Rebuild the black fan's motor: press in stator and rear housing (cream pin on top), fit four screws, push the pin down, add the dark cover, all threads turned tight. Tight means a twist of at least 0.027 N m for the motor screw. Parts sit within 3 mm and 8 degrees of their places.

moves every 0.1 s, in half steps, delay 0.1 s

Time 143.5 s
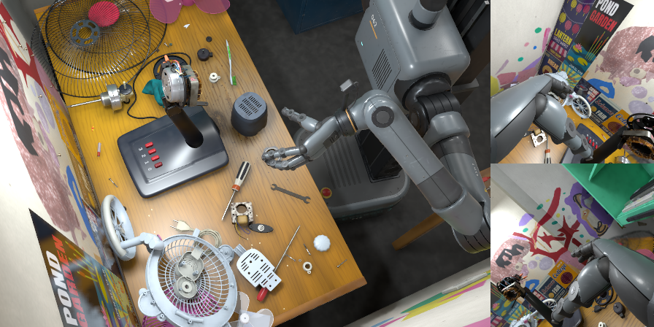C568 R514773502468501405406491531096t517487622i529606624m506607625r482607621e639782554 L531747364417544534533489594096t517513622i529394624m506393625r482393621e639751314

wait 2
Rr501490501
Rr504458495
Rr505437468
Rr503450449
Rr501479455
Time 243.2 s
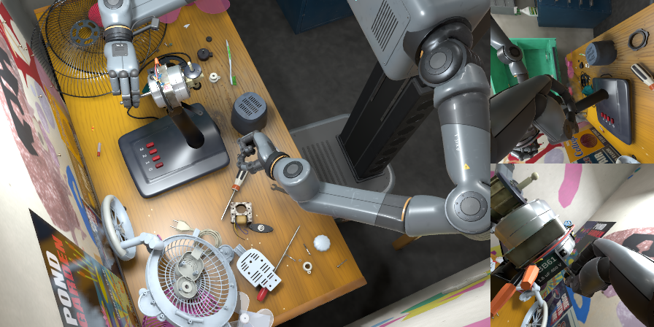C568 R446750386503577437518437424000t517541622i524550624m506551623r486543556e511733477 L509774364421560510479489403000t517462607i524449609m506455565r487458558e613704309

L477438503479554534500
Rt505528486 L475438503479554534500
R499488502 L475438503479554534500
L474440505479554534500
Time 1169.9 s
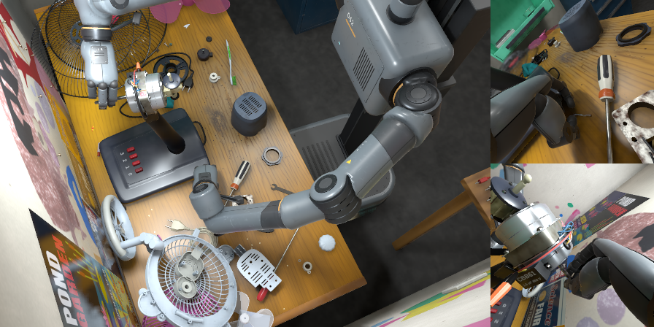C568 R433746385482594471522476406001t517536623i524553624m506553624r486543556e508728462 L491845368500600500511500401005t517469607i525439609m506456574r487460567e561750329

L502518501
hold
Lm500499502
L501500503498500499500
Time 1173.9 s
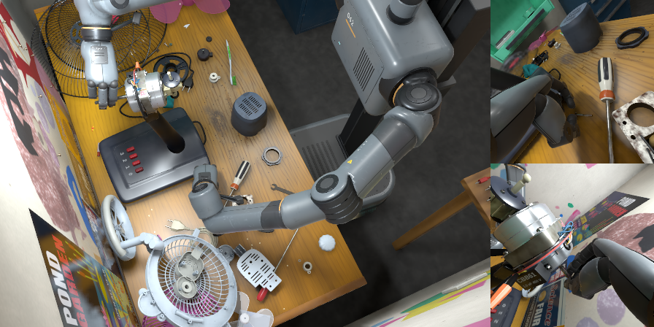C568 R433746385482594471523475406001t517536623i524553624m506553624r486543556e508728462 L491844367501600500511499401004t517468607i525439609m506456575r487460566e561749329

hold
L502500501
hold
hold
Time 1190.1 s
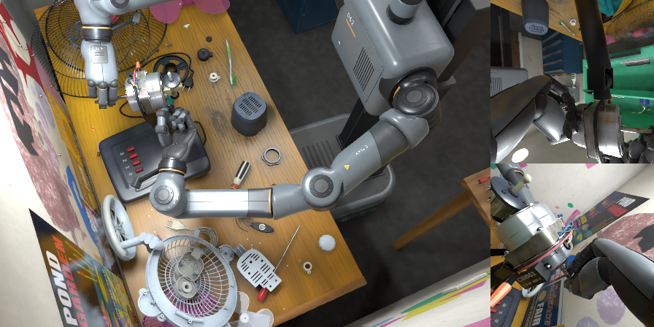C568 R433746386482594471522475406001t517536623i524554624m506553624r486543556e508728462 L466753385471443577447443438000t517461607i524450609m506456566r487458559e556761338

Lt502498499i500504497
L500500500t502499500i500503498m500500501
L498500499m500500502r500501501
L497500498r500501502
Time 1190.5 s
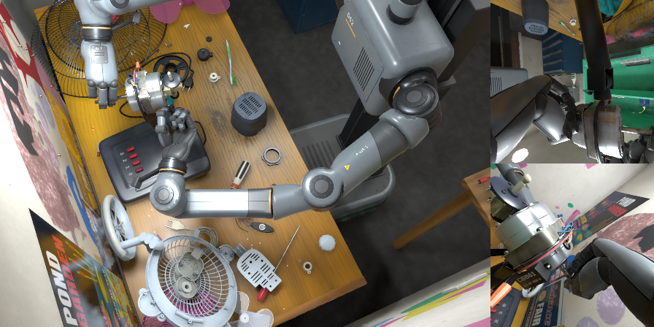C568 R433746386482594471523475406001t517536623i524554624m506553624r486543556e508728462 L466753385471443577447443438000t517461607i524450609m506456566r487458559e556761338

R501500498 Lm500500502
hold
L498500499t502498499
Li500504497m500500499
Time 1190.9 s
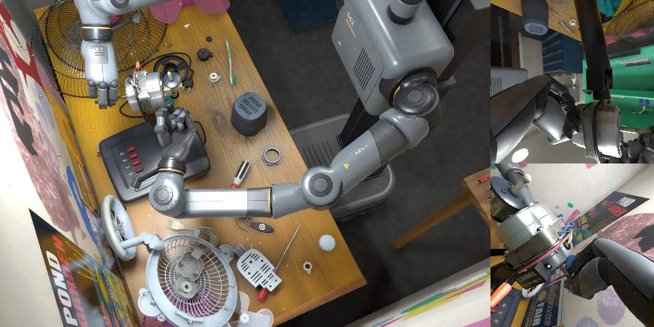C568 R433746386482594471523475406001t517536623i524553624m506553624r486543556e508728462 L466753385471443577447443438000t517461607i524450609m506456568r487459560e555761338

Lt502497499r500500499
hold
L501500498
Lm500500501r500500501
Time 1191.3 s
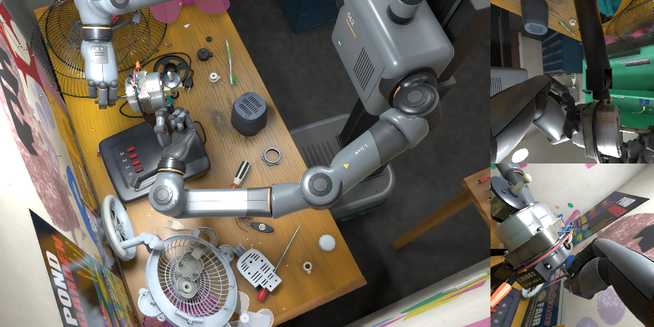C568 R433746386482594471523475406001t517536623i524553624m506553624r486543556e508728462 L466753385471443577447443438000t517461607i524450609m506456567r487459560e556761338

L501502498
L501502498t501497499
L501502498m500500499r500500499
L500502500m500500498r500499498
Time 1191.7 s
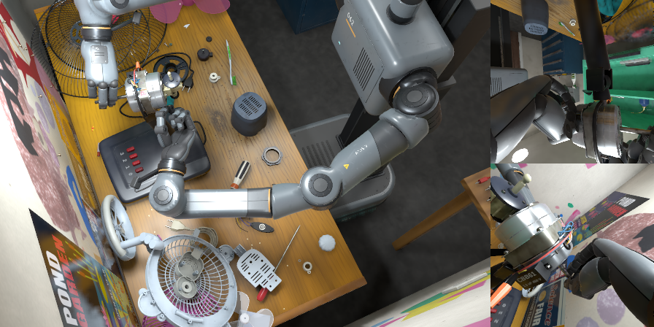C568 R433746385482594471523475406001t517536623i524553624m506553624r486543556e508728462 L466753385471443577447443438000t517461607i524450609m506456568r487459561e556761338

L499500502
Lm500500498
L499498502
hold
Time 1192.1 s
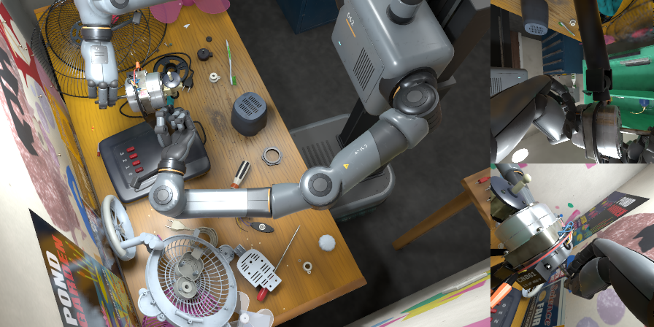C568 R433746385482594471523475406001t517536623i524553624m506553624r486543556e508728462 L466753385471443577447443438000t517461607i524450609m506456566r487458559e555761339

L500496500t502497499i500505497
hold
Lr500500499
L501498498
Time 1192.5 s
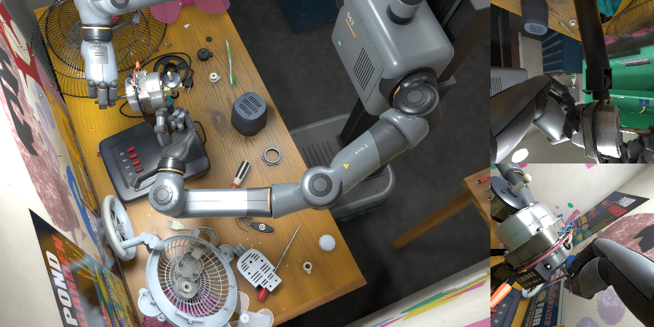C568 R433746385482594471523475406001t517536623i524553624m506553624r486543556e508728462 L466753385471443577447443438000t517461607i524450609m506456565r487458559e555761338

L500498496
hold
L501502498
hold
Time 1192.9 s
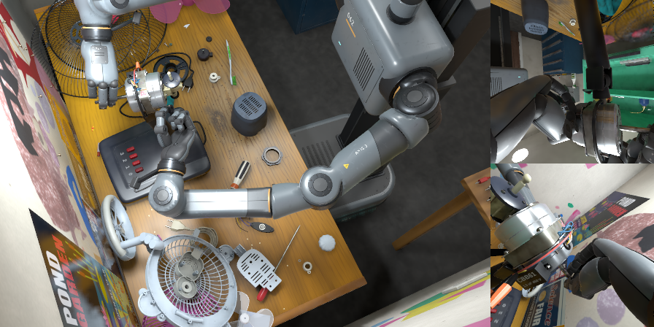C568 R433746385482594471523475406001t517536623i524553624m506553624r486543556e508728462 L466753385471443577447443438000t517461607i524450609m506456565r487458558e555761338

L500502500
L500502500
L499502502
hold
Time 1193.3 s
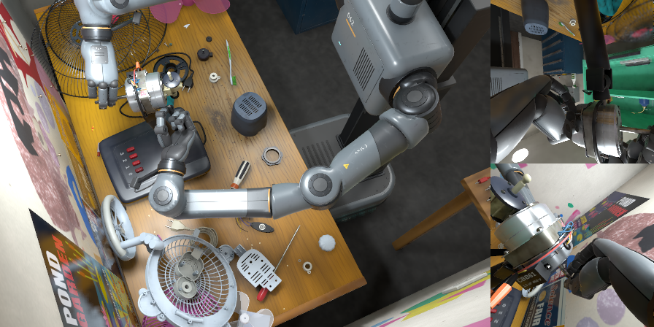C568 R433746385482594471523475406001t517536623i524553624m506553624r486543556e508728462 L466753385471443577447443438000t517461607i524450609m506456565r487458558e555761339

L499500502
Lr500500501
L498498499m500500501
Lm500500502r500501502
